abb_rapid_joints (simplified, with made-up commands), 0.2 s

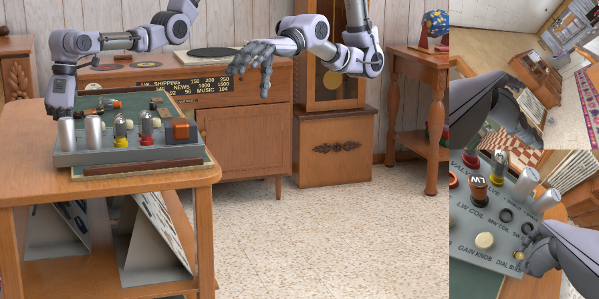R joints 38 -1 56 5 -82 -48, 603 -273 79, -21 -37 -90, 65 64 -41, 5, tips 14 33 124, 22 63 125, 5 44 68, -11 40 60, -27 38 55. L joints -17 3 135 0 -45 0, 455 281 250, 59 4 -80, -80 5 -59, 96, tips 15 12 123, 26 -105 124, 5 -106 125, -16 -106 122, -40 -102 103. Torso joints 609. Base. Camera 1507 1339 573, -64 -70 -31, -73 68 -2
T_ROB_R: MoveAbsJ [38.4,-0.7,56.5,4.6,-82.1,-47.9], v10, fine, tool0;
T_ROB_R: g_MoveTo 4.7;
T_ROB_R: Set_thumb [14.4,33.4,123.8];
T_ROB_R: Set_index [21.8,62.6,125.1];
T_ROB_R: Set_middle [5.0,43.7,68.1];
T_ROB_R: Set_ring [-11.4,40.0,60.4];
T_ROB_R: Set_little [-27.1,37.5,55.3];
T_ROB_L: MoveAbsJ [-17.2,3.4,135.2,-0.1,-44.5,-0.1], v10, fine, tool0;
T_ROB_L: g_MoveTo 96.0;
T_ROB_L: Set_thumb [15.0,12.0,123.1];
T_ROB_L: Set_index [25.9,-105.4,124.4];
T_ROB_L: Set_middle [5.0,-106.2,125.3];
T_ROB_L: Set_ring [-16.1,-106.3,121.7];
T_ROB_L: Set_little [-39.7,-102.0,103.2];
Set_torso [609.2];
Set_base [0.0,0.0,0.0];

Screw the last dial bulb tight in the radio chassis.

T_ROB_R: MoveAbsJ [37.9,-1.5,55.9,-2.7,-79.8,-19.9], v150, fine, tool0;
T_ROB_R: g_MoveTo 0.0;
T_ROB_R: Set_thumb [15.9,43.2,121.4];
T_ROB_R: Set_index [20.8,54.0,122.5];
T_ROB_R: Set_middle [5.0,43.7,65.1];
T_ROB_R: Set_ring [-11.4,40.5,57.7];
T_ROB_R: Set_little [-27.1,37.5,54.0];
T_ROB_L: Set_thumb [15.0,11.9,123.1];
Set_base [-0.1,-0.1,0.0];
